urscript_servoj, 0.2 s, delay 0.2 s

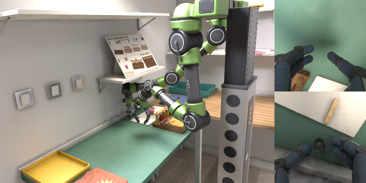R joints -22 41 41 -37 -78 -92, 671 -39 22, -4 6 -100, -51 86 7, 39, tips 0 -28 145, 12 28 146, -12 28 146. L joints -16 -16 131 -23 -81 -147, 399 174 113, 1 0 -100, 94 35 1, 27, tips 0 23 146, 12 -21 147, -12 -22 147. Torso joints 635. Base. Camera -361 1193 670, 58 -76 -28, -80 -59 -6
servoj([-0.3878, 0.7089, 0.7196, -0.6390, -1.3698, -1.6032]) # right
rq_move(175) # right
set_thumb([0.000, -0.028, 0.145]) # right
set_index([0.012, 0.028, 0.146]) # right
set_middle([-0.012, 0.028, 0.146]) # right
servoj([-0.2835, -0.2800, 2.2884, -0.4034, -1.4205, -2.5596]) # left
rq_move(200) # left
set_thumb([0.000, 0.023, 0.146]) # left
set_index([0.012, -0.021, 0.147]) # left
set_middle([-0.012, -0.022, 0.147]) # left
set_torso([0.635])
set_base([0.000, 0.000, 0.0000])

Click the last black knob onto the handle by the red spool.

servoj([-0.3856, 0.7077, 0.7188, -0.6393, -1.3667, -1.6038]) # right
rq_move(207) # right
set_thumb([0.000, -0.020, 0.145]) # right
set_index([0.012, 0.020, 0.146]) # right
set_middle([-0.012, 0.020, 0.146]) # right
rq_move(201) # left
set_thumb([0.000, 0.023, 0.145]) # left
set_base([0.000, 0.000, 0.0001])
